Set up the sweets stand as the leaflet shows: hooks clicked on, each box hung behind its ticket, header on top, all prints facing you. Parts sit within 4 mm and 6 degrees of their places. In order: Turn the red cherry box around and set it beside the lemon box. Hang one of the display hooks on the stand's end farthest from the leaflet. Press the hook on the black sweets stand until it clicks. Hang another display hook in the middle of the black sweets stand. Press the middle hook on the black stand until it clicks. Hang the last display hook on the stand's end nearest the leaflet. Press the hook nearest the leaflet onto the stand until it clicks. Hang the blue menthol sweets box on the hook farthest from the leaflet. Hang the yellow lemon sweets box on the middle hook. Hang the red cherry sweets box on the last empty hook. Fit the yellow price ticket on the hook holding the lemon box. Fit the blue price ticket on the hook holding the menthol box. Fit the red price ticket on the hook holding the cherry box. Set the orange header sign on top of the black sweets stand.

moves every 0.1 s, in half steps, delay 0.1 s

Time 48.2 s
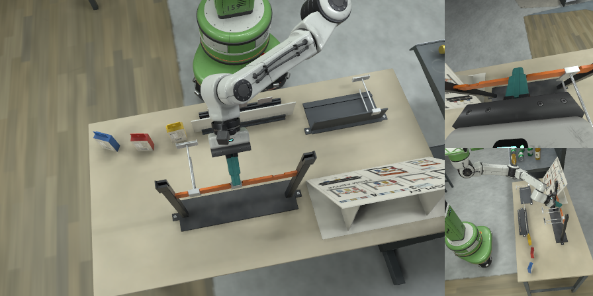C568 R497705312514561422402500482000e554664410

R495502526500500500500
R497500510
hold
hold
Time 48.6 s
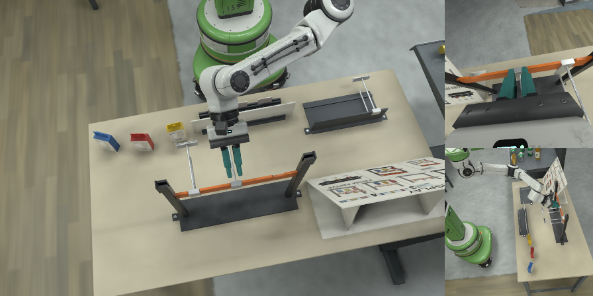C568 R496705317514561422402500482015e556665411

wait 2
R499518502
R499536502
R499542502
R500536503
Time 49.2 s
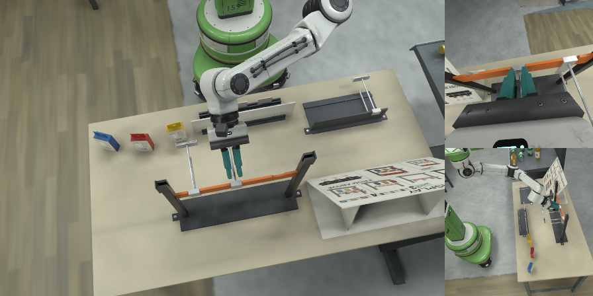C568 R496709317514561422402500482015e555667412

R500520503
R499506502
hold
R499500502501500498485
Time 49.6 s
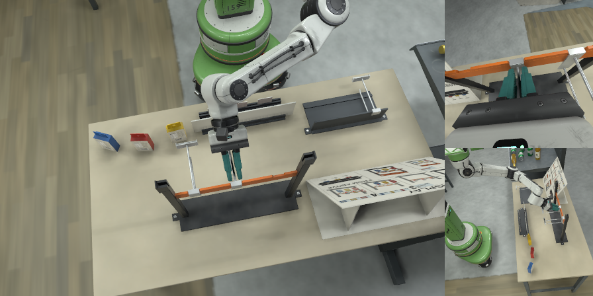C568 R496714317514561422402500482015e554669413

hold
hold
hold
hold
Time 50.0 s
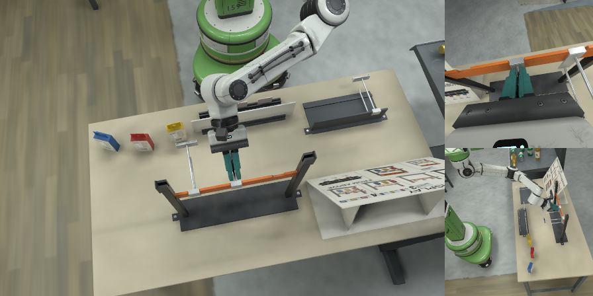C568 R496714317515562423402500481008e554669413

hold
hold
hold
R500494500
R500490500
hold
hold
R498494499
R498498499499500502516
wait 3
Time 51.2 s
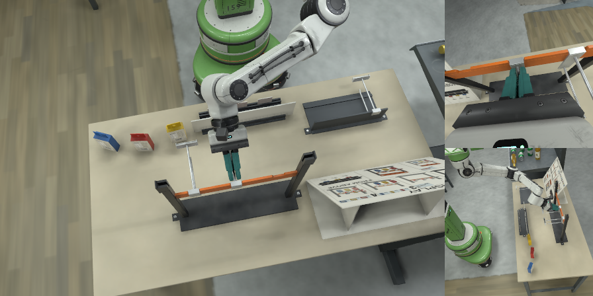C568 R496713317514561422402500482012e554669413

hold
R500502503
hold
hold
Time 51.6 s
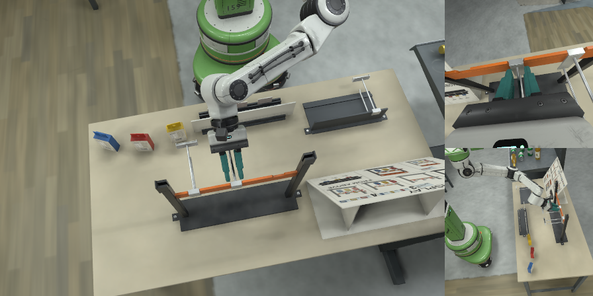C568 R496713317514561422402500482024e554669413

hold
R500472510
R503450522
R528456539
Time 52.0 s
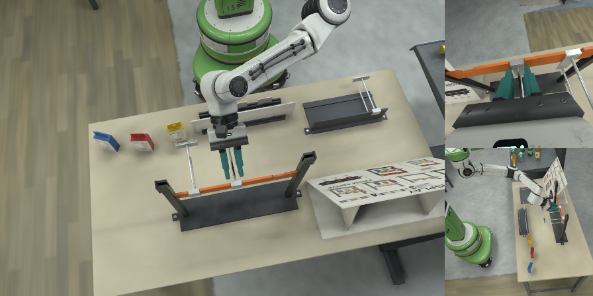C568 R496710319514561422402500482024e555668413

R554478554
R574502562
R581520562
R584528562
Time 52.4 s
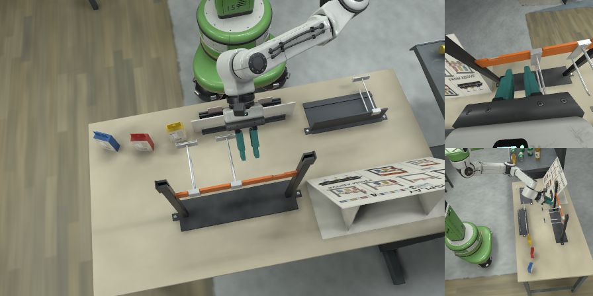C568 R508707330514561422402500482024e567668421

R584530562
R582530560
R582528560e556512591
R584528562
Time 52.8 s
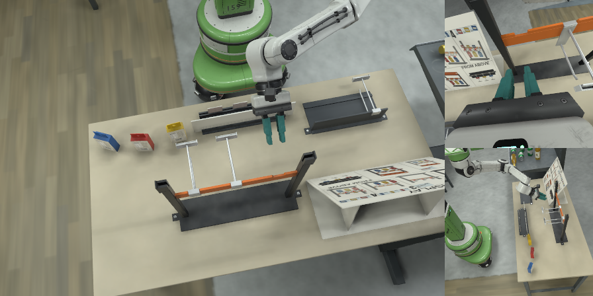C568 R526713343514561422402500482024e582671438

R585528560
R583528559498500499500
R582528560
R582528560
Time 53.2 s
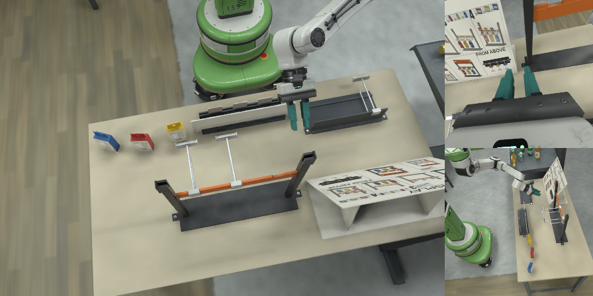C568 R545719357514560422402500482024e593671459

R584528562e528480592
R582528560e523478591
R582528560e521470584
R582528560e516468578
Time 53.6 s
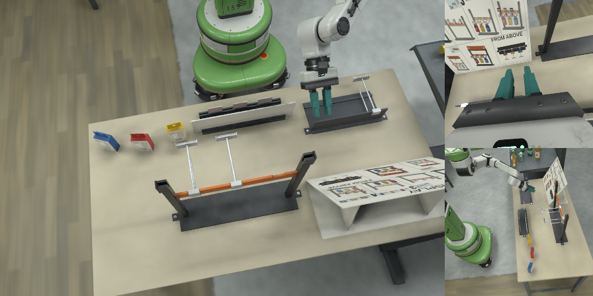C568 R563725370515560422402500482024e600667479

R584528562e512468577
R584528562
R584528562
R582528560
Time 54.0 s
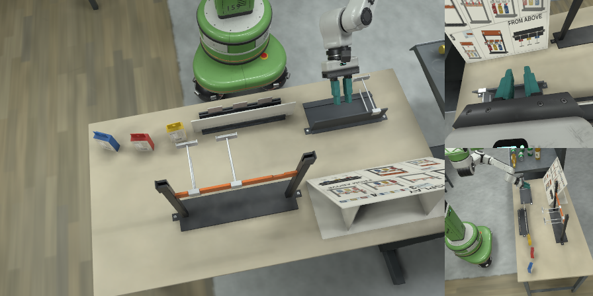C568 R581732383515560422402500482024e603660496

R582528560
R582528560
R582530558
R577542541
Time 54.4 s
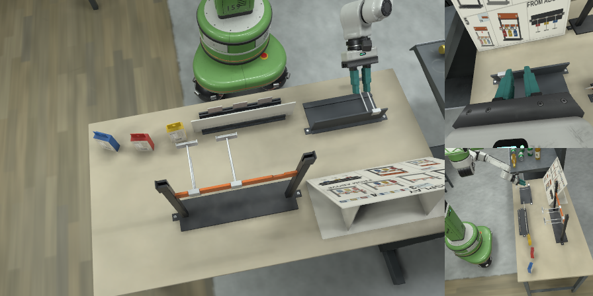C568 R599738396515560422402500482024e604652507

R567554524
R542550502
R520538490
R507524488
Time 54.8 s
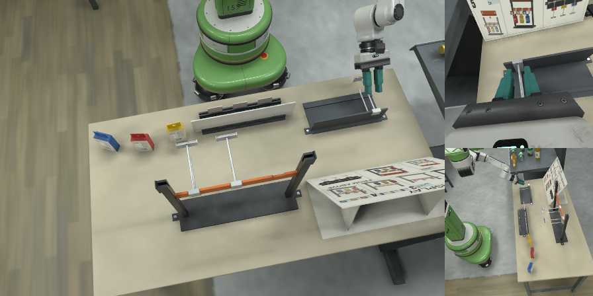C568 R611748399514560422402500482024e603653507

R503514492
R501504496
hold
hold
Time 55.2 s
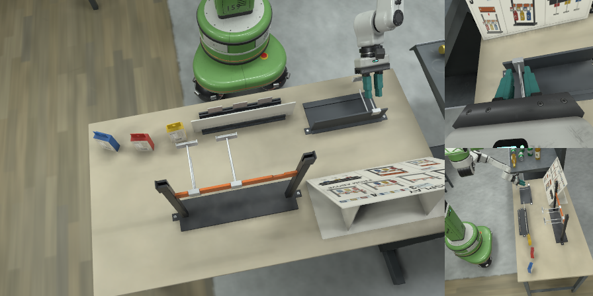C568 R612751398514561422402500482024e603656504

hold
R501516488498500499494
R504534478
R504538475
R504532478
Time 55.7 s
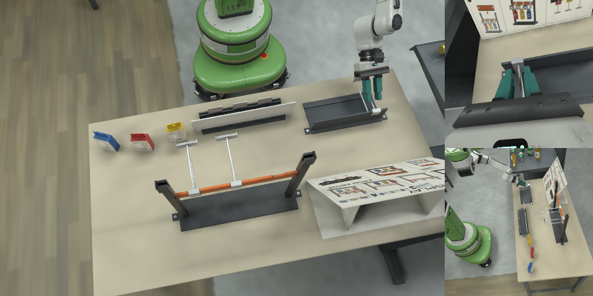C568 R612755395515560421402500482021e602660501

R503518487
R501506496
hold
R499500502500500500482
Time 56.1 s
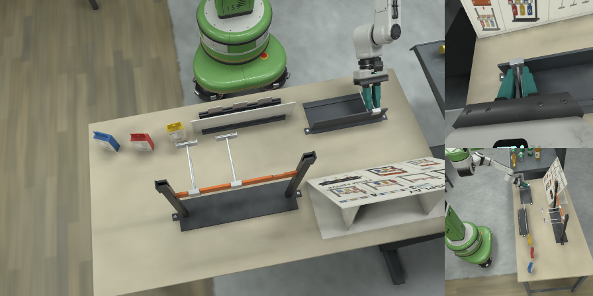C568 R613759392515560421402500482018e601664497

hold
hold
hold
hold
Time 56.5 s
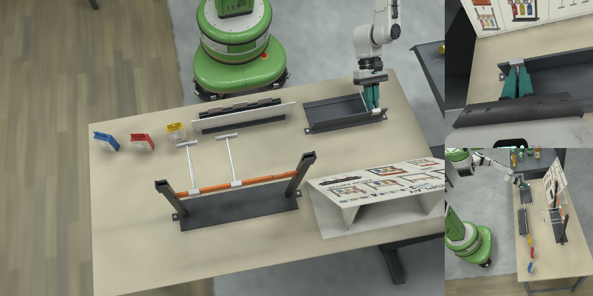C568 R613759393515560421402500482008e601664498

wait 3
R498478499
R498454499
R500434503
R495424504e517442518
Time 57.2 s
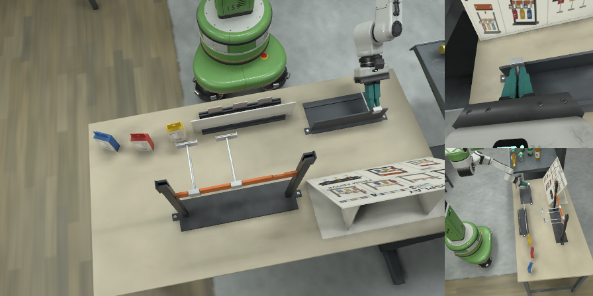C568 R613754392515560421402500482008e603660498

R480414497e515438517
R462410484e514442505
R443424466e509464494
R427444454
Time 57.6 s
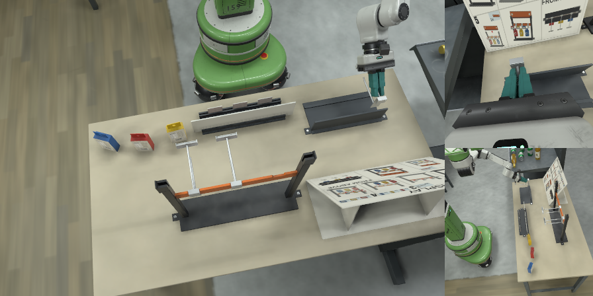C568 R609737391515560421402500482008e606647501

R419458445
R415464443
R415468443
R415470443e494532445
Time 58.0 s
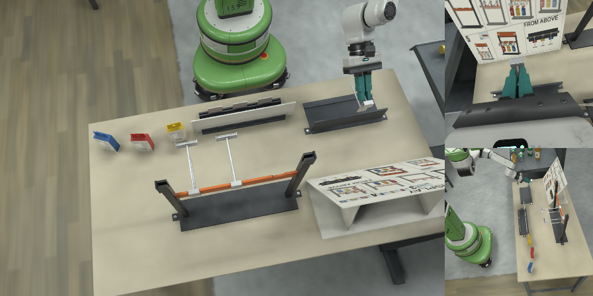C568 R592726380515560421402500482008e607647494

R415470443
R415468443
R414468444
R415468443
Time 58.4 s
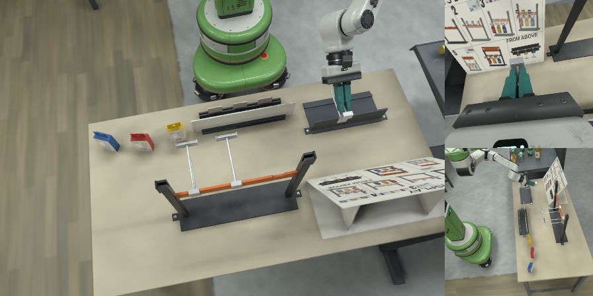C568 R573720368515560421402500482008e605653480

R414468442e477524415
R414468442e473524414
R414468444
R415468443
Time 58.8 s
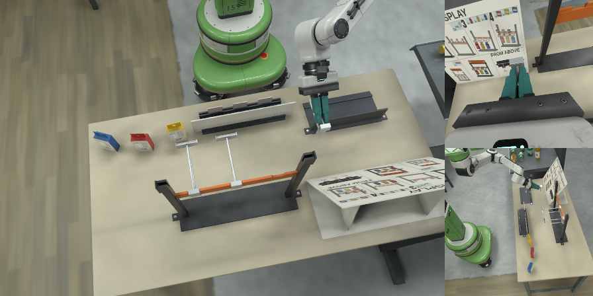C568 R554713356515560421402500482008e600658462

R415468443498500499500
R415468443
R415468443
R421472439
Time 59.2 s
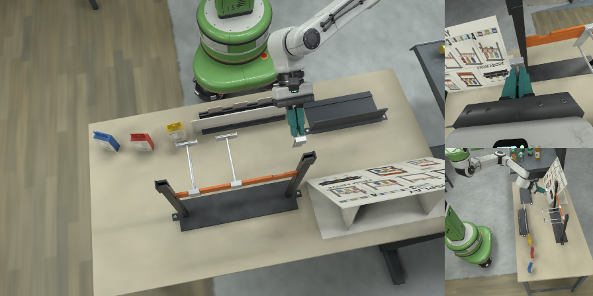C568 R536706343515560421402501482008e591659442

R442482428
R467496422
R489508439
R501514463
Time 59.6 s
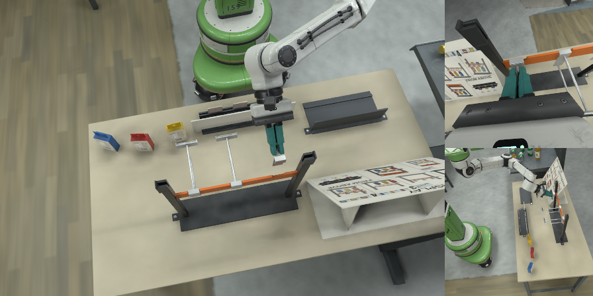C568 R523703328515560421402501481008e579657425

R505516484
R502512497
hold
hold
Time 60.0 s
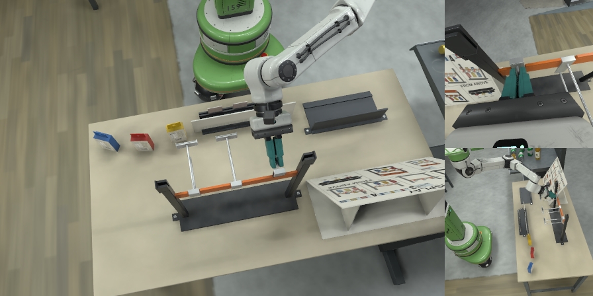C568 R523706323515559421402501482008e577658423

hold
R501504498
R501510498502500501500
R501516498
R500518500
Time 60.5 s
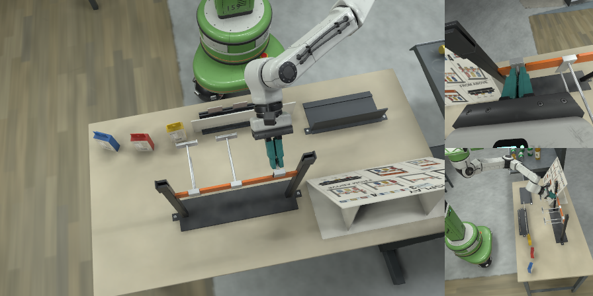C568 R523707323515560421402500482008e577659423

R500520500
R499520502
R499516502
R500510500500500500511
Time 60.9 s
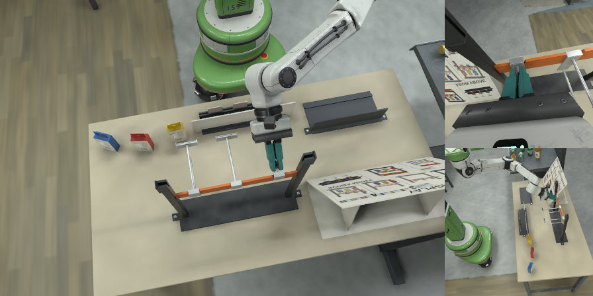C568 R523712323515560421402500482008e576661424

hold
hold
hold
hold
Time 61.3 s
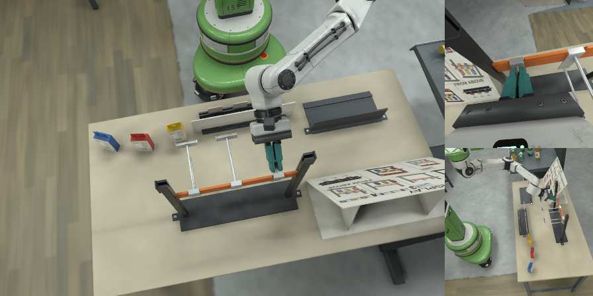C568 R523713322515560421402500482008e575662424

hold
hold
hold
R500476497
R500454493500500500481
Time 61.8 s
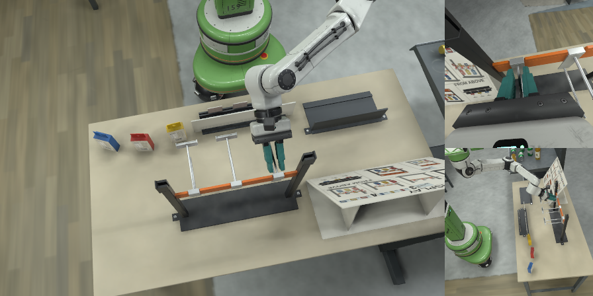C568 R523713322515560421402500482019e575662424

R502452484
R504464475
R505484471
R505504476
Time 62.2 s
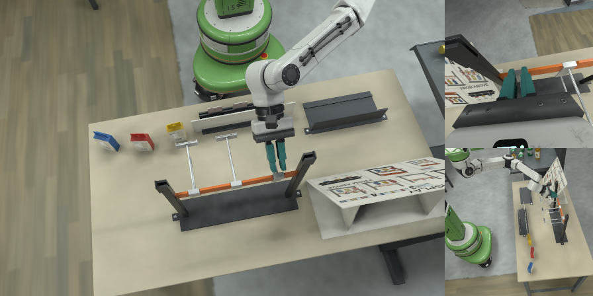C568 R524704319515560421402500482009e576656421

R503516487
R501522496
R500524500
R500532503
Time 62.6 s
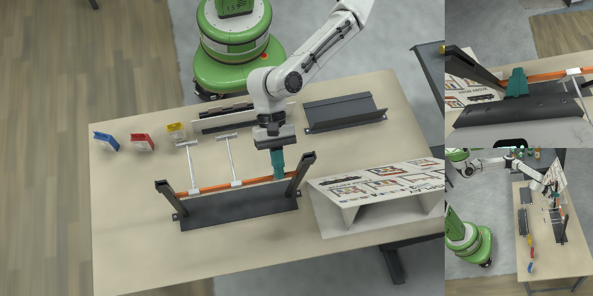C568 R524706315515559421402500482000e574657420

R500534503
hold
hold
R500510507507498500515
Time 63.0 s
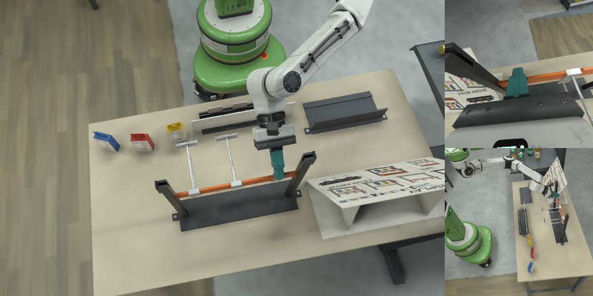C568 R524706315515558420402500482000e574658421

R500490513
R496488525
R493492535
R495500526
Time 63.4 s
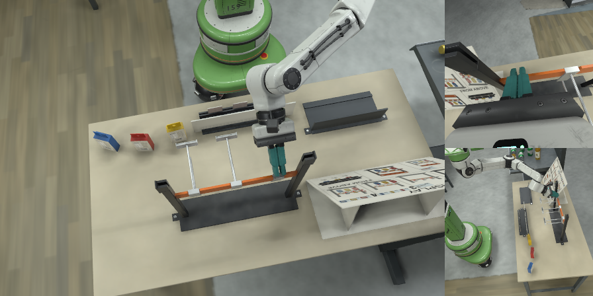C568 R524705318515560421402500481010e575657421

R500500510
hold
hold
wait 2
R499518502
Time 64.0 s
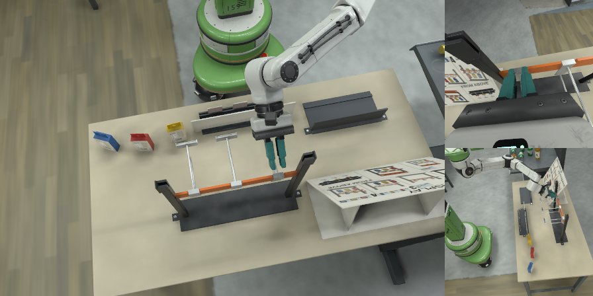C568 R523705322515560421402500481015e576657422

R498538503
R498542503500502500500
R498534503
R500520503
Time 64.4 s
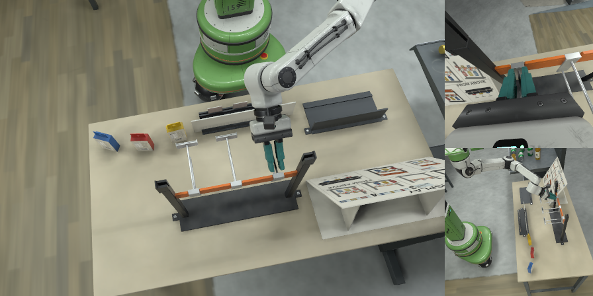C568 R523711322515560421402500482015e575660423

hold
hold
R499500502500500500485
hold
R500498500
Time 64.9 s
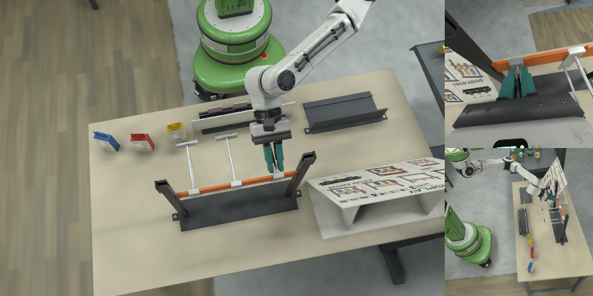C568 R523714322515560421402500482015e575662424

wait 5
R500494500
R500490500
hold
hold
R498494499
R498498499500500500516
hold
hold
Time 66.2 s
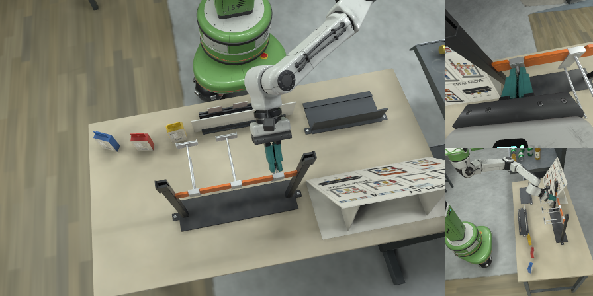C568 R523714322515560421402500482008e575662424

hold
hold
hold
hold
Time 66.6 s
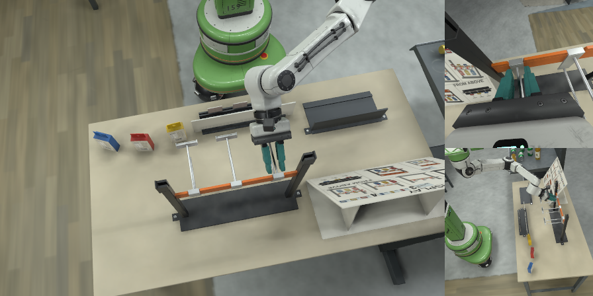C568 R523714322515560421402500482024e575662423

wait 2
R499474512
R493446522499500502540
R474440541499502502540
R452450556497504500540e508496506
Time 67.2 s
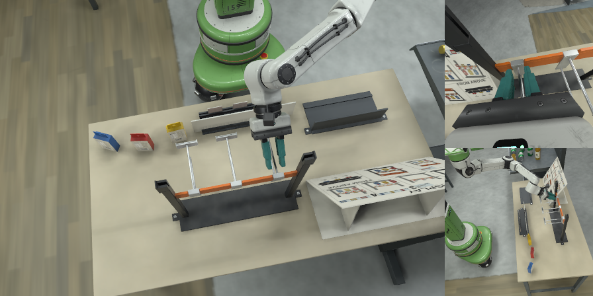C568 R522708325514560421402500482024e577659424

R433466567494506501540
R422484569494506501540
R418494568494508501540
R415496566493508500534
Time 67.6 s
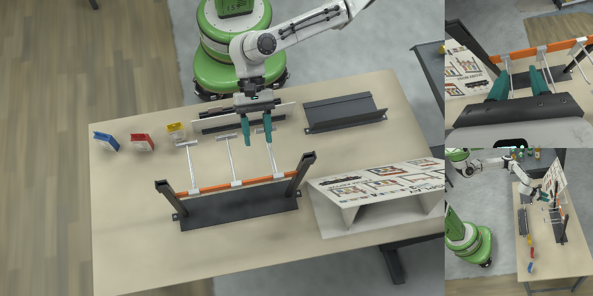C568 R509701338511558419401499486048e577660425

R414502563493508500500
R411510560493508500500
R410516555492508501500
R407524549492510501500
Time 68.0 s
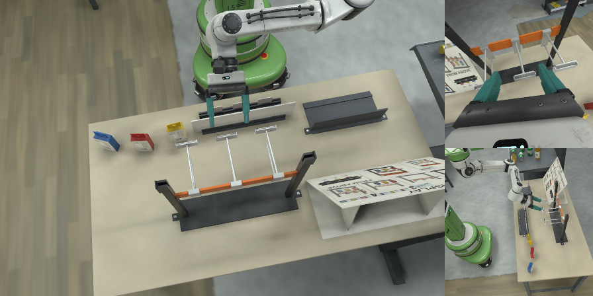C568 R491701352505553415400498493082e569666421

R406530544492510501500
R406534541492510501500
R406538537492510501500
R408540535492510501500e425542493
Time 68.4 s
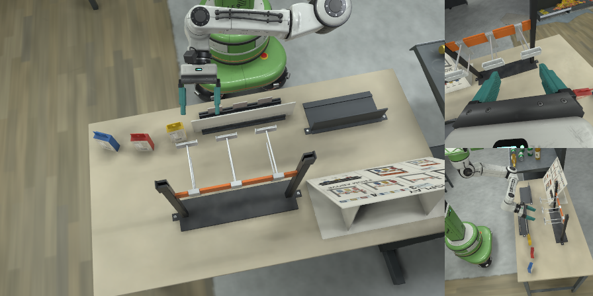C568 R470707362499548412400497500082e555673416

R407542532491508498500
R408544531490510500500
R407546529492510501500
R408546528492510501500
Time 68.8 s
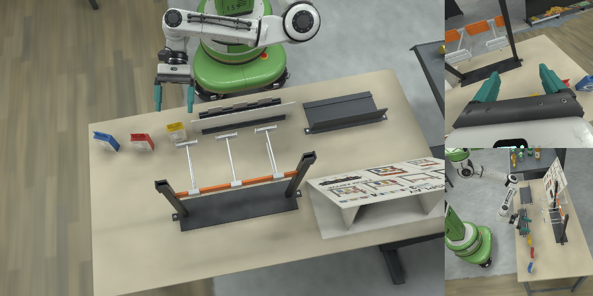C568 R450717369492542409400497507082e538682415

R408548528490510500500
R409550526490510500500
R409550523492510501500
R410550522492510501500
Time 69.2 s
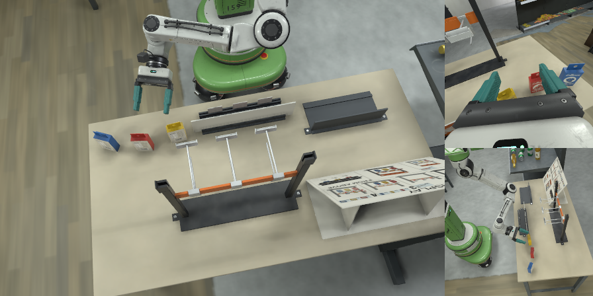C568 R430727375486535407401498514082e520688417

R410550522492510501500
R409552523492510501500
R410552522492510501500
R411552517490510500500
